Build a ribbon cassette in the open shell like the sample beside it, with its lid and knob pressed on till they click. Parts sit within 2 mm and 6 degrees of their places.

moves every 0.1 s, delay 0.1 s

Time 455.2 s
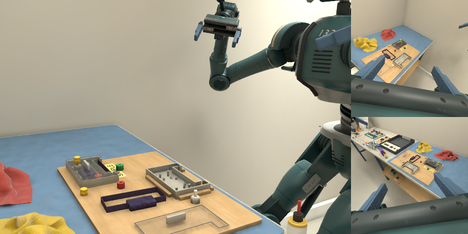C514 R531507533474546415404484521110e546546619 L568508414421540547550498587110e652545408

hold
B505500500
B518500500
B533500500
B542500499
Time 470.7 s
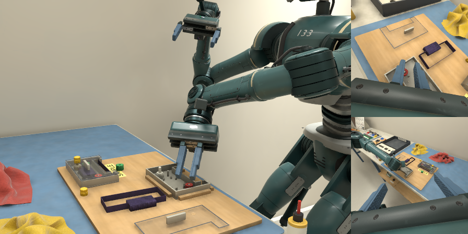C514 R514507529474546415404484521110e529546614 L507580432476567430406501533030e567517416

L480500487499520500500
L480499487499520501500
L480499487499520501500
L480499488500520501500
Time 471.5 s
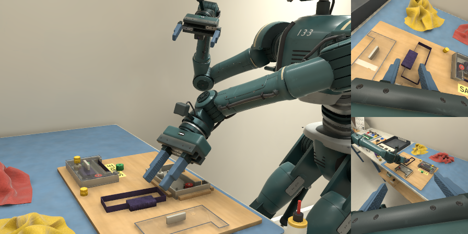C514 R514507529474546415404484521110e529546614 L490580421440565453439501579044e580514406

L485506491500516501500
L490508494500512500500
L495506497500506500500
hold
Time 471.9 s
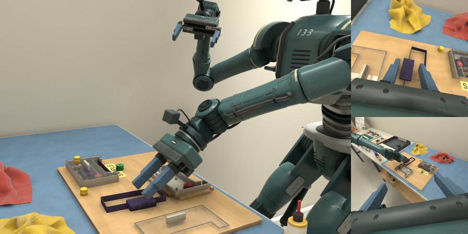C514 R514507529474546415404484521110e529546614 L485583418431564467457500590044e583514404

hold
hold
hold
L500506500
L500512500
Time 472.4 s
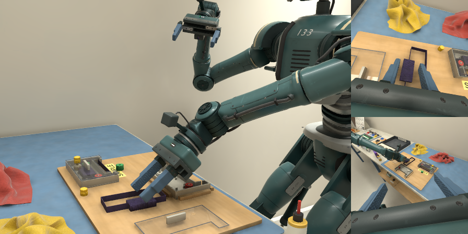C514 R514507529474546415404484521110e529546614 L485584418431564467457500590044e583515404

L500512500
L500507500500500500483
hold
hold
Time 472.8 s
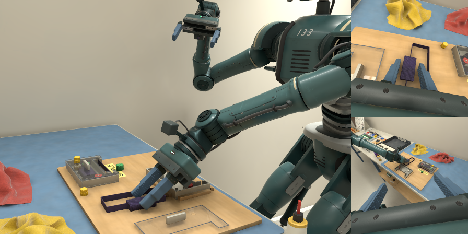C514 R514507529474546415404484521110e529546614 L485587418431564467457500590032e582517405

hold
hold
Le503508499
Le508516497
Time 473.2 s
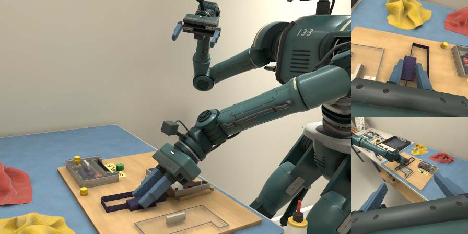C514 R514507529474546415404484521110e529546614 L484587418431564467457500590029e583518404

L500501499e509519497
Le509520498
L500500499e509521499
Le509521500
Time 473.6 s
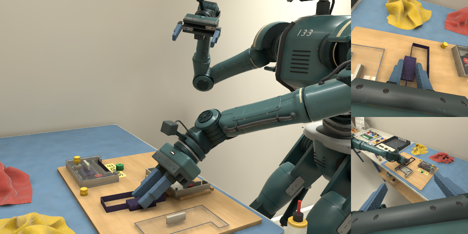C514 R514507529474546415404484521110e529546614 L484587418431564467457500590029e586526404

Le508521501
Le508521502
L500500500499501500500e507521503
Le507521504
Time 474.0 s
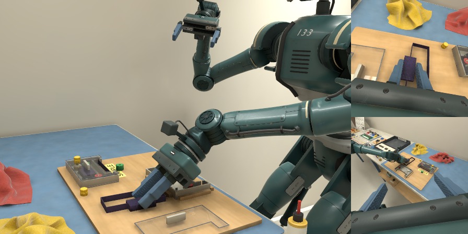C514 R514507529474546415404484521110e529546614 L485587417431564467457500590029e590535405

L500498500e506519504
L500488500e504508501
L500478501
L502475504500506500500
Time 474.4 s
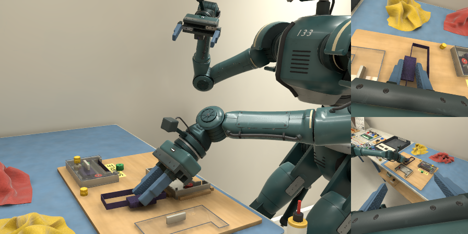C514 R514507529474546415404484521110e529546614 L485582418430564467458500591029e592539405

L505479509500514500500
L508487512500520500500
L510493516500524500500
L510498517501526500500
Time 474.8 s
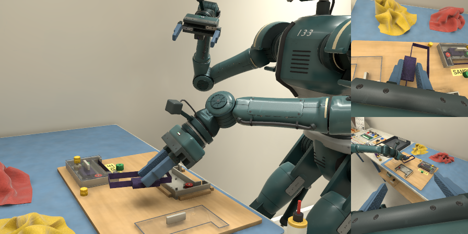C514 R514507529474546415404484521110e529546614 L487576423424564487483500599029e598533401

L510499518501527500500
L511500517500527500500
L511500517500527500500
L511500517500527500500
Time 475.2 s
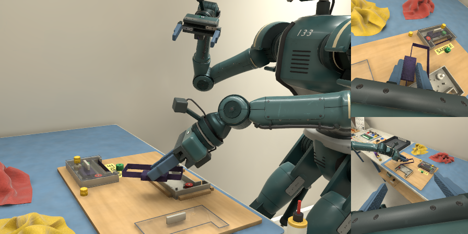C514 R514507529474546415404484521110e529546614 L492576430425564517522499598029e604528398

L511500517500527500500
L512501517500527500500
L512500517500527500500
L512500519500527500500
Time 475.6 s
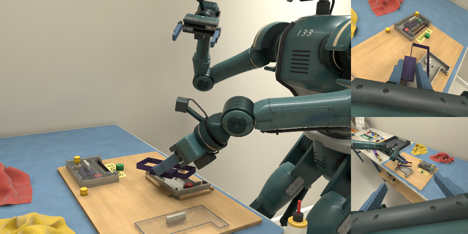C514 R514507529474546415404484521110e529546614 L497576437437564544557499582029e604528398

L511500519500527500500
L511502517501526500500
L510503515501523500500e485505506
L507506510500516500500
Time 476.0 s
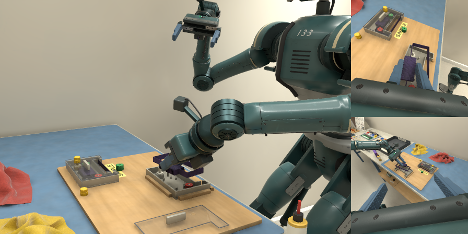C514 R514507529474546415404484521110e529546614 L501577444457563564582498557029e599532400

L504508505500509500500
L502508502
hold
hold
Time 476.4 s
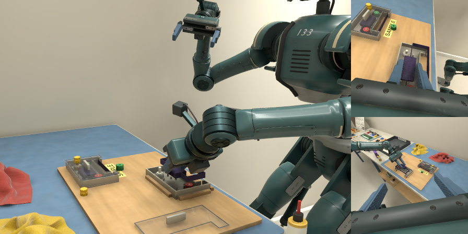C514 R514507529474546415404484521110e529546614 L502579445462563568587498550029e597533401

hold
L500501500
L500502500
L500504500
L500504501
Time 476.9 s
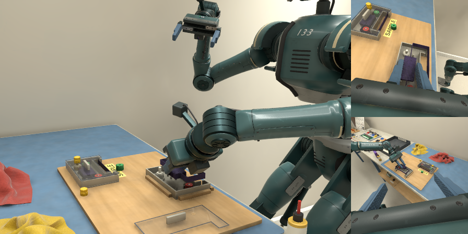C514 R514507529474546415404484521110e529546614 L502580445462563568586498550029e597533401

L500504501
L500504501
L499505500
L499505500
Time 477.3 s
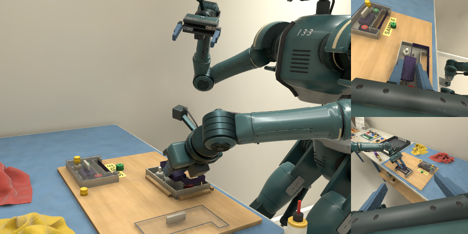C514 R514507529474546415404484521110e529546614 L502582446462563568586498550029e597534401

L500505500
L500505501499500501500
L500505501
L500505501
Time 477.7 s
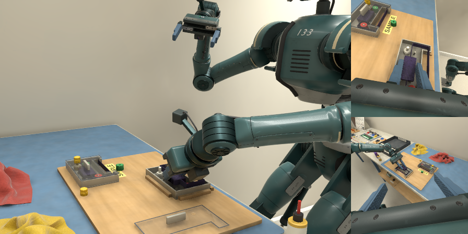C514 R514507529474546415404484521110e529546614 L502584446461563567586499550029e597535402

L500505500
L499505500
L499504499500500500506
hold
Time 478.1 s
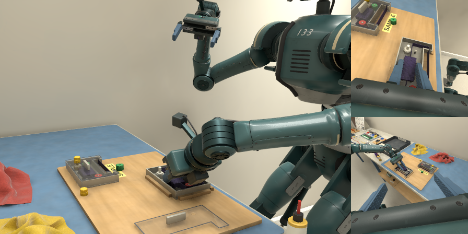C514 R514507529474546415404484521110e529546614 L501586446461563567586499550029e596535402

hold
L500500500
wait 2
L500492500
L499484501500499500500
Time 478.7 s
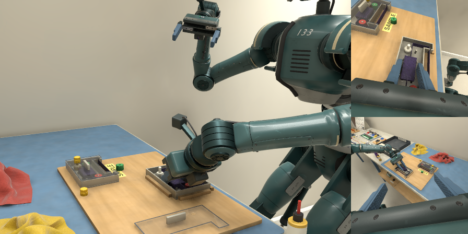C514 R514507529474546415404484521110e529546614 L501585446461563567586499550035e596535402

L493482504500493500500
L486486509500485500500
L480490512500479500500
L478494514500475500500
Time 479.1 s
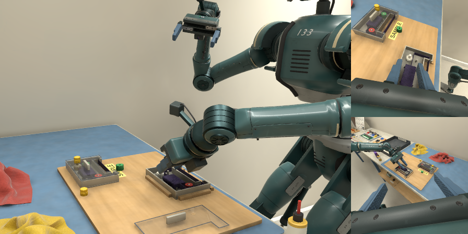C514 R514507529474546415404484521110e529546614 L496579449450564559576499565035e597532401

L478497514500475500500
L479498514501476500500
L480499513501477500500e484502507
L480500513501477500500
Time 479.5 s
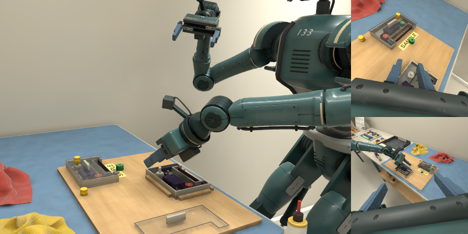C514 R514507529474546415404484521110e529546614 L487578455433564538549499587035e592530402

L479500513500476500500
L477500513500474500500
L476500513500472500500
L476501513500472500500e466517530
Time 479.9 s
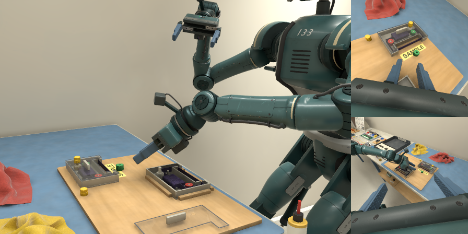C514 R514507529474546415404484521110e529546614 L478578460424564512515499599035e581538410

L477501513500472501500e464513534
L477502514500472501500
L480506513500475500500
L485510510500482500500
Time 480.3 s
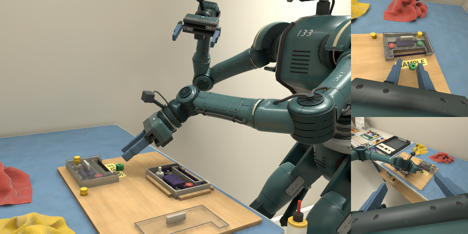C514 R514507529474546415404484521110e529546614 L468580466425564482476500597035e566543426

L491511506500488500500e485501521
hold
hold
hold
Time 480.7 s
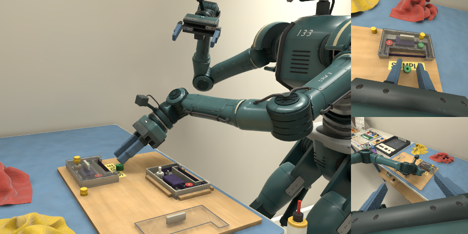C514 R514507529474546415404484521110e529546614 L466582467428564474466500594035e562543431

L499505499
L499509499e499498500
L499509499e498495500
L499505499500500501500e498494499
